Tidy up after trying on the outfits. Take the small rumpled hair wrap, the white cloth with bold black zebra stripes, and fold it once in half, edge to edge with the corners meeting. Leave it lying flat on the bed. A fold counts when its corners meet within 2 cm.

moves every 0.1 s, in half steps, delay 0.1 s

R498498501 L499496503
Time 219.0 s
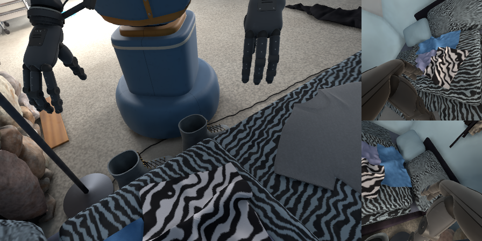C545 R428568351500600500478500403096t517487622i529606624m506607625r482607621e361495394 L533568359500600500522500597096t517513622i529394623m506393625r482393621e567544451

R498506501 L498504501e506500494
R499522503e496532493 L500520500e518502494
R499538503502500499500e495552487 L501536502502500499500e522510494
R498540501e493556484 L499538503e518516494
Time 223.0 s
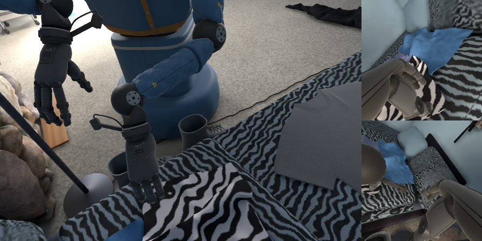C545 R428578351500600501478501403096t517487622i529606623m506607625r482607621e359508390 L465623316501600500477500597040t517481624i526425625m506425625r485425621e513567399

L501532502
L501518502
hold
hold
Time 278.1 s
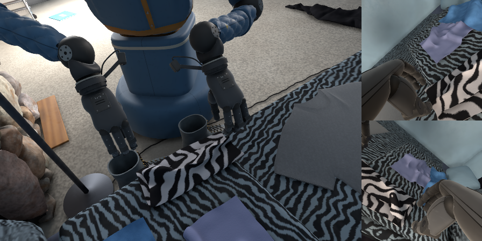C545 R456599336500600500547500412032t517522624i526571625m506571624r485571621e376525390 L517611351500600500453500588039t517481623i526426625m506426624r485425621e548567441

L495566487e486508488
L498562492e484508493
L499556498t500500501e485506498
L499542503
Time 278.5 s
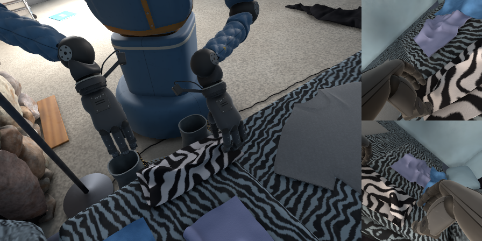C545 R456599336500600500547500412032t517522624i526571625m506571624r485571621e376525390 L516624349500600500453500588039t517481623i526425625m506426624r485425621e545568439

L499528503
L499512503
L499502503
hold
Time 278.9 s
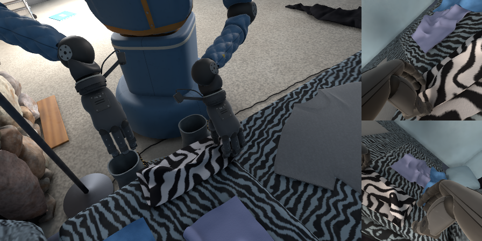C545 R455599336500600500547500412032t517522624i526571625m506571624r485571621e376525390 L516629349500600499453500588039t517481624i526426625m506426624r485425621e544569440

Lm500499501
Lt500503499i500497500m500496501r500498500
L498502504t500509499i501490500m500490501r499492500
L497502507t501517499i502483500m500482500r499487500
L497502507t501523499i502476499m500475499r499485500
L499500505i502479498m500476499r499489500
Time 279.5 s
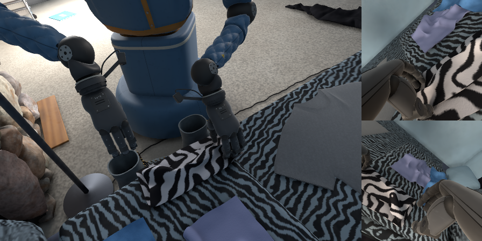C545 R455599336500600500547500412032t517522624i526571625m506571624r485571621e377525390 L516629350500600500453500588054t517489623i527418625m506420624r484417621e544569440

L500500507t500504500i501485498m500481499
L498500508t499497501i501493499
L497498507i500499500
L499498505i500503500m500496500
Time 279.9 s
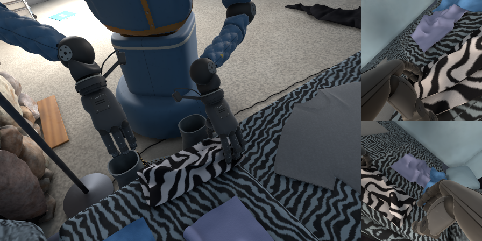C545 R455599336500600500547500412032t517522624i526571625m506571624r485571621e376525390 L515630351500600499453501588088t517502623i529396623m506399623r483406621e543569441

L499498505t500499500i499506501m500499501
L498498508i499506501m500502501
L498500508i499507501m500504501
L498500508i499506501m500506501
